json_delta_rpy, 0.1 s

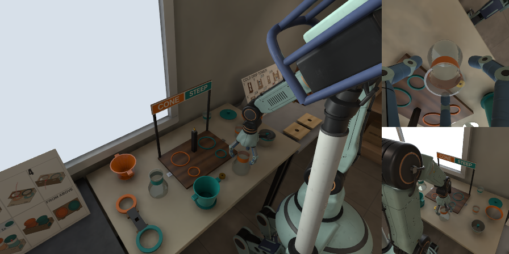R 263 48 107, 0 0 -100, -33 95 0, 84, tips 0 -50 147, 43 25 147, -43 25 147. Base. Camera -103 675 841, 59 -49 -64, -64 -77 0

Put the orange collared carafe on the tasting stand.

{}
